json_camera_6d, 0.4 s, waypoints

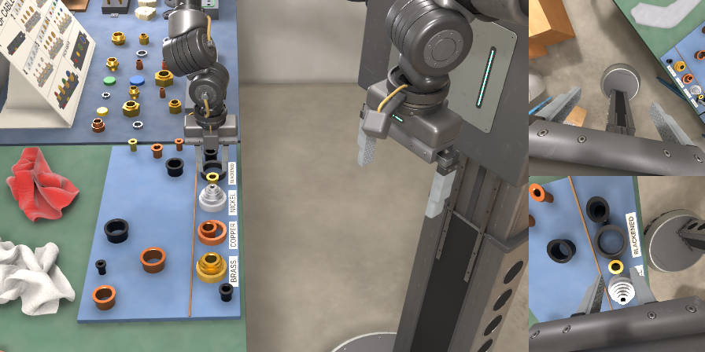R -114 -24 1484, -2 76 65, 100 -2 6, 41. L 170 5 856, -2 76 65, -60 -53 60, 110. Camera 1020, 2 -76 -65
{"right": {"position": [-0.114, -0.024, 1.484], "rotation": [-0.056, -0.651, 0.757, 0.998, -0.021, 0.055], "gripper": 0.041}, "left": {"position": [0.170, 0.005, 0.856], "rotation": [-0.799, 0.377, -0.468, -0.600, -0.527, 0.602], "gripper": 0.110}}

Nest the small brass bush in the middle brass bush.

{"right": {"position": [-0.115, -0.018, 1.496], "rotation": [-0.055, -0.651, 0.757, 0.998, -0.019, 0.056], "gripper": 0.041}, "left": {"position": [0.170, 0.006, 0.856], "rotation": [-0.798, 0.378, -0.469, -0.602, -0.526, 0.601], "gripper": 0.110}}
